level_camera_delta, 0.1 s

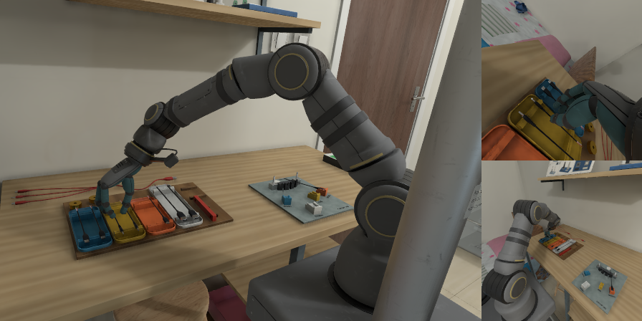R -234 354 613, 1 100 0, -84 1 -54, 11, tips 12 28 105, 20 51 106, 5 51 105. Base. Camera 409, 3 33 94, 100 -9 0

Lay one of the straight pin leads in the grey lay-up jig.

R500507500500500501501t500501500i500500500m500499500 B500500500
